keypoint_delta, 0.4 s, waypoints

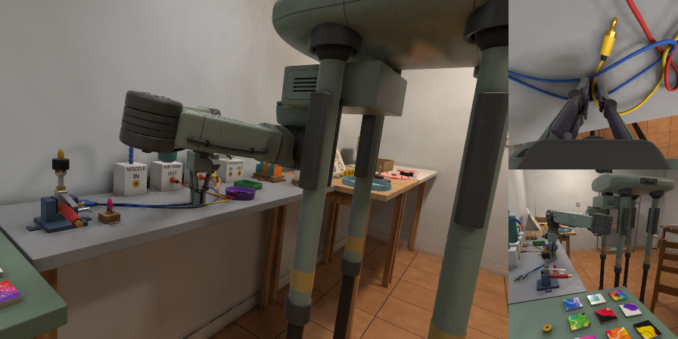R -151 237 896, -4 100 6, 79 0 61, 14. Base. Camera 259, 1 14 99, 100 -9 0

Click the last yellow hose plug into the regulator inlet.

R493467516486499507506499513 B500500500
